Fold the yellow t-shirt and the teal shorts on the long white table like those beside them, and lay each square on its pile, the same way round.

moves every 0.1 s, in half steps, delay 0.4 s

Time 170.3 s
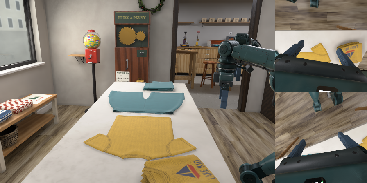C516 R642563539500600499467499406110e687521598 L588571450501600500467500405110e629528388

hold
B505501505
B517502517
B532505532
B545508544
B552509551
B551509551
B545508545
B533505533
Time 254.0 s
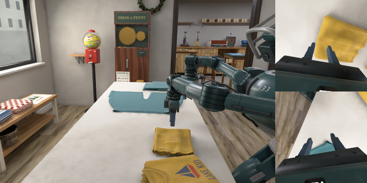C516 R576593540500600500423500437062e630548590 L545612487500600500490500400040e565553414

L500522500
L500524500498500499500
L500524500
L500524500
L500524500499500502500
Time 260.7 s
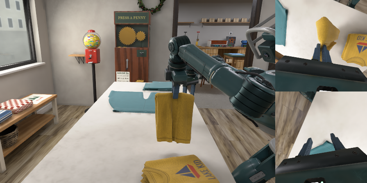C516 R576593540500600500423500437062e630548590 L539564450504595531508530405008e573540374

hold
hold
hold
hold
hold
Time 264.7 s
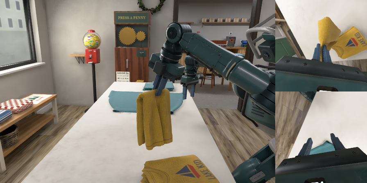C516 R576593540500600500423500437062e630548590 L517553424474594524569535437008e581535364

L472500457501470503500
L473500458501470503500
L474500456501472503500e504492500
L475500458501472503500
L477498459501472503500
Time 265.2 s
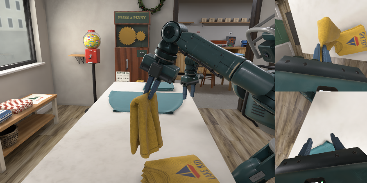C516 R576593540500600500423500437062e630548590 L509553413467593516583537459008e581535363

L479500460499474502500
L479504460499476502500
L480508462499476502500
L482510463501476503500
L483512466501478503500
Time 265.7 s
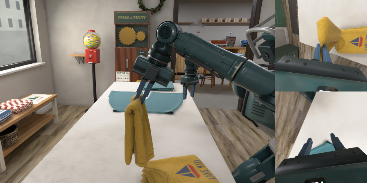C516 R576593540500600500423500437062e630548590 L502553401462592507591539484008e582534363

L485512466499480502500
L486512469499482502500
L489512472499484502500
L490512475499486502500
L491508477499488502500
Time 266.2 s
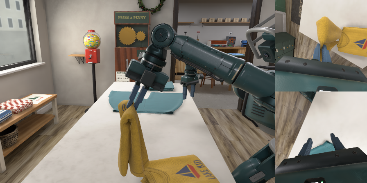C516 R576593540500600500423500437062e630548590 L496555390459591498591541505008e582534363

L494504487499492502500
hold
hold
hold
hold
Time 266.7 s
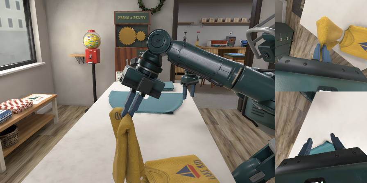C516 R576593540500600500423500437062e630548590 L493558383459591492589542519008e581536363

hold
hold
hold
hold
hold
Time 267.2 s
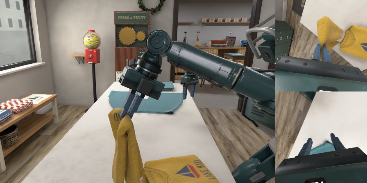C516 R576593540500600500423500437062e630548590 L492559382459591490588543521008e581536363

hold
hold
hold
hold
hold
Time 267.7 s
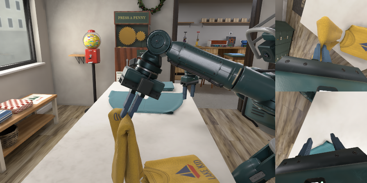C516 R576593540500600500423500437062e630548590 L492559382459590490588543521008e581536363

hold
hold
hold
hold
hold
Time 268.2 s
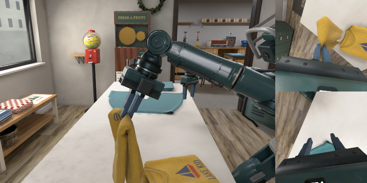C516 R576593540500600500423500437062e630548590 L492559382459590490588543521008e581536363

hold
hold
hold
hold
hold
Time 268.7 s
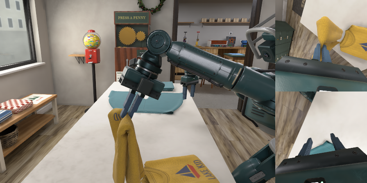C516 R576593540500600500423500437062e630548590 L492559382459590490588543521008e581536363

hold
hold
hold
hold
hold
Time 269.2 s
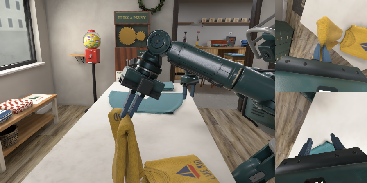C516 R576593540500600500423500437062e630548590 L492559382459590490588543521008e581536363

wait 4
L502510501
L506520502
L508526501
L509524499499500502500
L512520502
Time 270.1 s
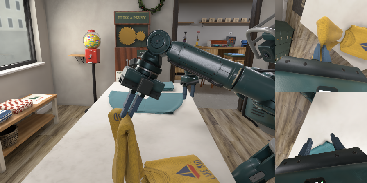C516 R576593540500600500423500437062e630548590 L492559382458590490588543521008e581536363

L518516505501500503500
L523512507
L529510507
L535508509499500502500
L541506509
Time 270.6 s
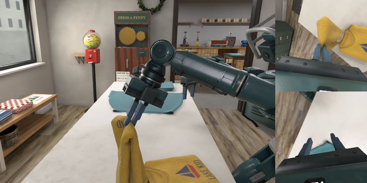C516 R576593540500600500423500437062e630548590 L495565382458590490588544520008e583539358

L544506508
L543508510
L543510512500500500500
L543512510499500502500
L543514510e526502478
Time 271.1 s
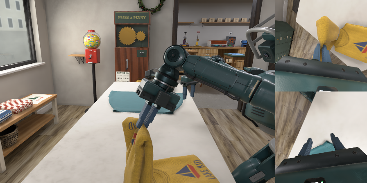C516 R576593540500600500423500437062e630548590 L504567384456589490587545520008e588541351

L543516510
L543516510500500500500
L543518510
L543520510499500502500
L541522511
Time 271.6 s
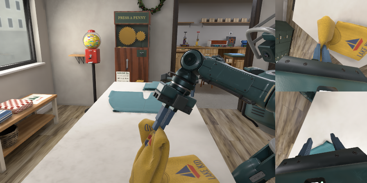C516 R576593540500600500423500437062e630548590 L516571387455589490586547520008e594542345

L539526511
L540528509
L538530508500500500500
L535530509
L533530508
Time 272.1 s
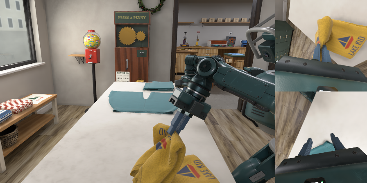C516 R576593540500600500423500437062e630548590 L528576390453588489586548520008e600545340

L529530507500500500500
L528534506
L528534506
L525532507
L523532507
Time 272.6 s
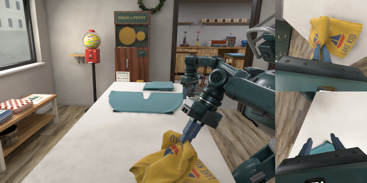C516 R576593540500600500423500437062e630548590 L538584392453588489585548520008e604549337

L521532506
L519530505
L518528503
L518528503
L516524504e505502498
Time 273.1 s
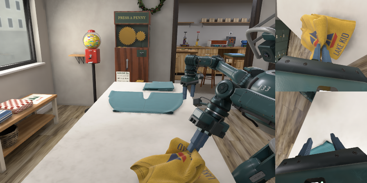C516 R576593540500600500423500437062e630548590 L544592394453588489585548520008e606552335

L513522505e503500499
L511520504e503502497
L510518502
L506510500
hold
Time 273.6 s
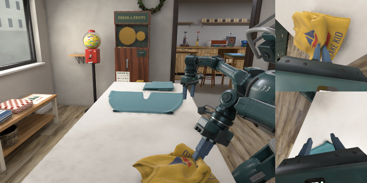C516 R576593540500600500423500437062e630548590 L549600395453588489585548520008e608555334

hold
hold
L504502501
L506504500501500498500
L509506499501500496500
L511506500501500496500
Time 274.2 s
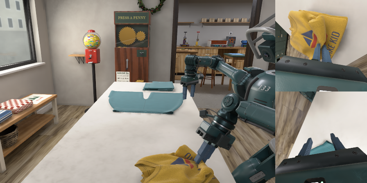C516 R576593540500600500423500437062e630548590 L551604395453588489585548520008e608555333

L512506502501500496500
L514506503501500496500
L513506501500500494500
L513506501
L510506502501500496500
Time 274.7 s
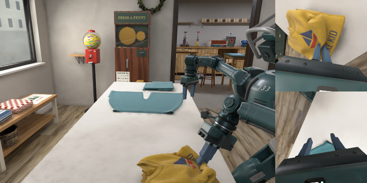C516 R576593540500600500423500437062e630548590 L553605395455589490586546520008e609556333

L508506501
hold
hold
hold
L500500500501500498518
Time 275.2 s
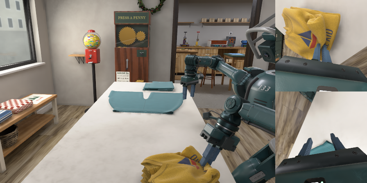C516 R576593540500600500423500437062e630548590 L556606396458590490588543520008e610556332

hold
hold
hold
hold
L506498500499500497500
L512494502500500494500
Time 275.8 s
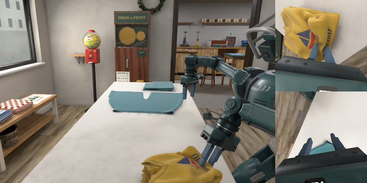C516 R576593540500600500423500437062e630548590 L557607396459591491588542521022e610556332

L514492503504500491500
L516490504503500486500
L518486505504500484500
L519482505504500484497
L521476506505500482500
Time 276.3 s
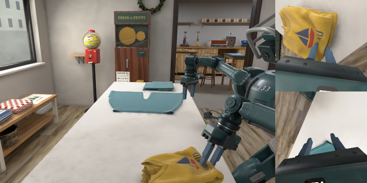C516 R576593540500600500423500437062e630548590 L558606396462592491590539521026e610556332

L522472504503500480500
L514470503505500482500
L506468502504500484500
L502468501503500486500
L497466501502500488497
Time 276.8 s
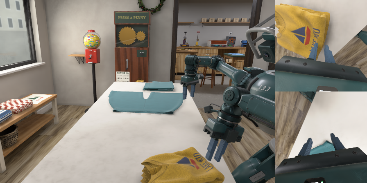C516 R576593540500600500423500437062e630548590 L563601398476597495595524522023e609554333

L491466501502500490500
L489468500501500492500
L489472500501500492500
L489476500502500494500e493484508
L493484502501500496500
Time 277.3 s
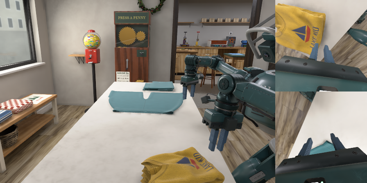C516 R576593540500600500423500437062e630548590 L564592398490599498597511523020e607551335

hold
hold
L490500498500506500500
L481500495500514500504
L476502495500518500500
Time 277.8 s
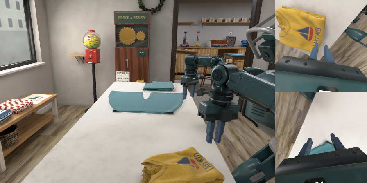C516 R576593540500600500423500437062e630548590 L562586398495600499597505522020e604547337

L474502496498520499506
L472500496499524497500
L469500492501526498504
L466500493500528500500
L466502493498530499503
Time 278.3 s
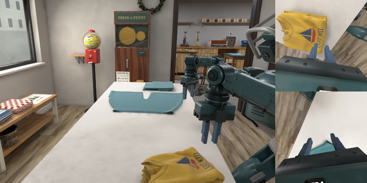C516 R576593540500600500423500437062e630548590 L558586397495600500599505512027e603547338

L466502493499530497500
L464502493499532497504
L464502495500534500500
L464502495500536500504e484494513
L464502493499536497500
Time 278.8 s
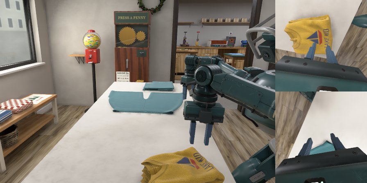C516 R576593540500600500423500437062e630548590 L549586396497600500599503486034e599547340

L466502493499536497504
L468504494499536497500
L468502494500536500503
L470504495500534500500
L470508495500532500503
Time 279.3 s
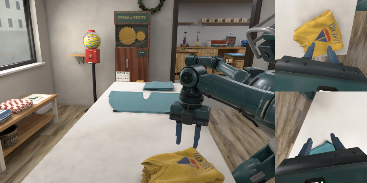C516 R576593540500600500423500437062e630548590 L540586394499600500591501458042e594547344

L472510496500532500500
L474512494500532500503
L476514495499530502500
L475514497499530502500
L477516498500528500500
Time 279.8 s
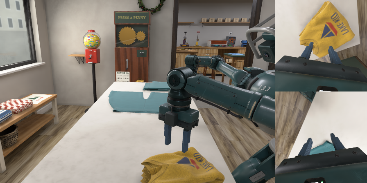C516 R576593540500600500423500437062e630548590 L530588392500600501570500429052e590547347

L480516497500526500504
L482516495500526500500
L484514496500524500500e493498508
L485514499499520502500
L487512499499518502504
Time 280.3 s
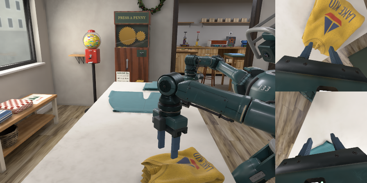C516 R576593540500600500423500437062e630548590 L524592392500600500547500412058e586549350

L490512498500518500500
L490510498500514500500
L496512499500508500500
L498516499
L500520500
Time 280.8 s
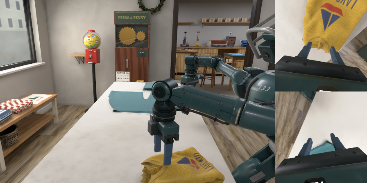C516 R576593540500600500423500437062e630548590 L520596391500600500528500404063e584550352

L500522500
L500526500
L500528500
L500526500
L500522500
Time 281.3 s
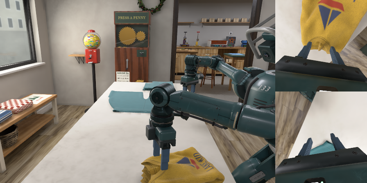C516 R576593540500600500423500437062e630548590 L519600391500600500523500403063e584551352

L500520500
L500518500
L500510500500500500497
L500506500500500500496
hold
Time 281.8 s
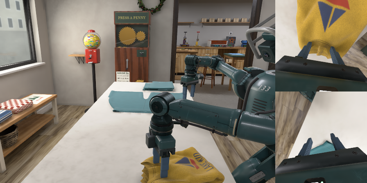C516 R576593540500600500423500437062e630548590 L519606391500600500523500403063e584554352

L500504500500500500503
hold
hold
hold
hold
L501506498500500500505
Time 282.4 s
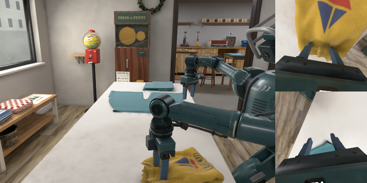C516 R576593540500600500423500437062e630548590 L519608391500600500523500403060e583555351

L501506498500500500509
L501506498
L501506498500500500505
L501508498
L501508498501500498505
L501508496
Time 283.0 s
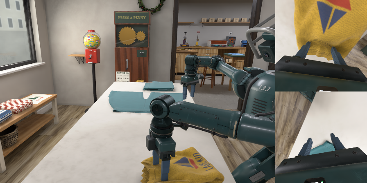C516 R576593540500600500423500437062e630548590 L519608391500600500523500403070e584555351

L501508496500500500505
hold
L501506496500500500505
hold
L501508496499500497506
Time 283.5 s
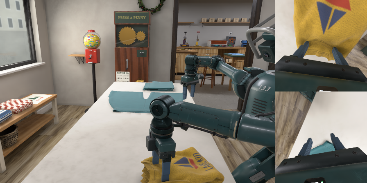C516 R576593540500600500423500437062e630548590 L519608390500600500523500403079e584555351

hold
L501508496500500500505
hold
hold
hold
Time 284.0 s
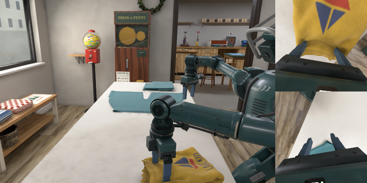C516 R576593540500600500423500437062e630548590 L520608390499600500523501403092e584555351

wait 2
L501496496
L501484496
L501474498
L500468500
L500466500
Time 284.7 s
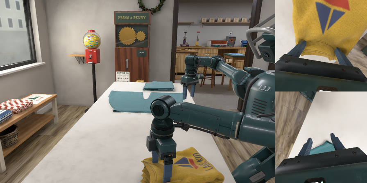C516 R576593540500600500423500437062e630548590 L520608390499600500523500403098e584555351

L500466500
L500468500500498500500
L501474503500494500494
L504478512500484500500
L508480524500476500492
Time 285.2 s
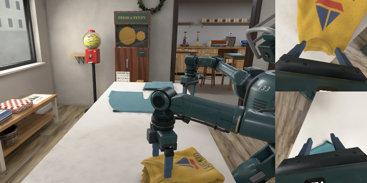C516 R576593540500600500423500437062e630548590 L520602389500600500523500403098e584553351

L513480539500474500500e493482512
L517482550500472500495e492480514
L524484561500470500500
L527486570501470498495
L528488573500470500500
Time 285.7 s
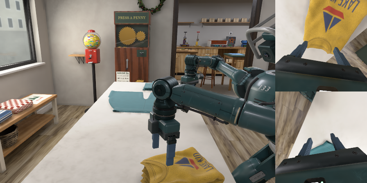C516 R576593540500600500423500437062e630548590 L521594393500600500536500407088e584550352

L528490573500470500495
L528494566502470501500
L527498558502468501493
L526500551501466498500
L524500548501464498493e491484522
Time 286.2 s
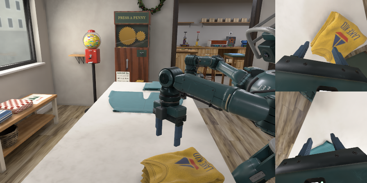C516 R576593540500600500423500437062e630548590 L527590409500600500558500419078e581546357

L525500546500464500500
L526500544500464500494
L524502539502466501500
L524502539502468501495
L523502535500470500500
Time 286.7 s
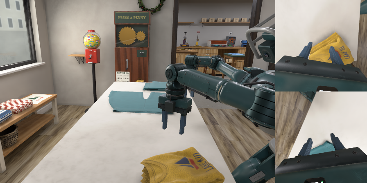C516 R576593540500600500423500437062e630548590 L535589426500600500582500443059e578543363

L522502532500472500495
L519502529500474500500
L518502526500476500497
L517504522500480500500
L514504518502484501500
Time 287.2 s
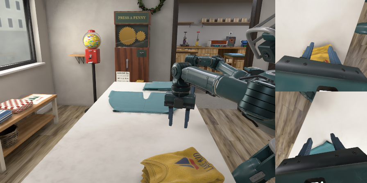C516 R576593540500600500423500437062e630548590 L542590436500600500596500471044e576540369

L507502509503490499500
L503500503
L500500500500500500500
hold
L498500499498500499505
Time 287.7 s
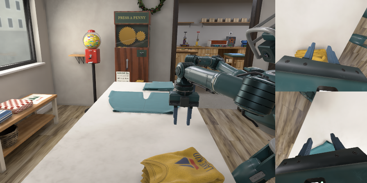C516 R576593540500600500423500437062e630548590 L546591442500600500599500489040e575538372

L491502496494498500500
L482506491487494499507
L475508488483492500500
L471512487478492500508
L468514483476490501500
L465518480474488501509
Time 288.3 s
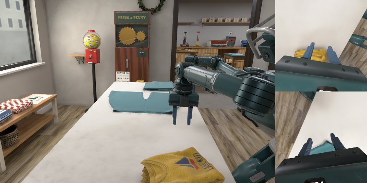C516 R576593540500600500423500437062e630548590 L546591442500600498600500491045e574538373

L463520479472488500500
L462522481470488499510e485500556
L462526481468488499500e485504561
L462528481468488500510e489506562
L465530480470488499500e489514562
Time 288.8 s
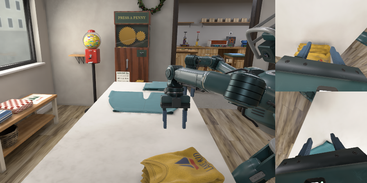C516 R576593540500600500423500437062e630548590 L537594438501598478600499500069e571538383

L467530481471490497509e487528561
L469532482472490496500
L472534483472490496507
L476534484474492496500
L477532487477494498504
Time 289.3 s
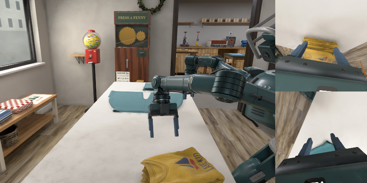C516 R576593540500600500423500437062e630548590 L527601432506587452599499512088e567540399

L481528488482494497500
L486524491484496498500
L491514495
L498504499498500499500
hold
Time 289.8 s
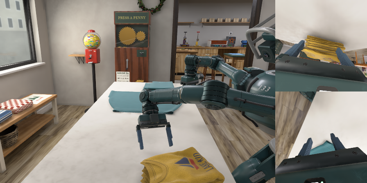C516 R576593540500600500423500437062e630548590 L520610428515572433598499521108e565552415

L500500500
R499500497500500500497 L500498500
R497498486499504497500 L500490504506502502500
R494494472497510497500 L505482510510502502494
R491492462494514498500e475478486 L508474512514504503500
